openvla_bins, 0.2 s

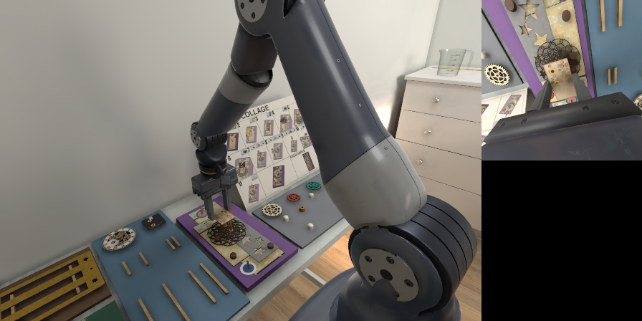R -58 136 738, 7 89 46, -77 34 -55, 43. Base. Camera 537, -7 -89 -46

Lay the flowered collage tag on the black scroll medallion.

131 128 129 128 128 128 76 128 128 128
